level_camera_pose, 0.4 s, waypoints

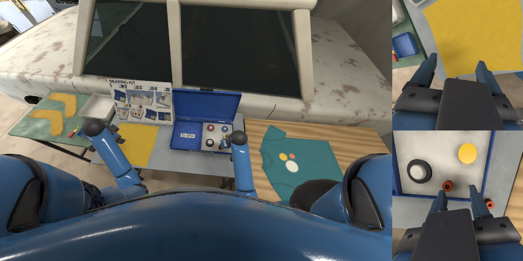R 184 739 322, -2 96 27, 99 -2 16, 46. L -445 650 337, -20 93 31, 76 35 -55, 78. Base. Head 0 60. Camera 828, 0 87 50, 100 0 0
R546685330498596527599498516046 L389662334480593531576535445078 B500500500 E500500

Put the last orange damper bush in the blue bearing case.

R560685323489598519583498555046
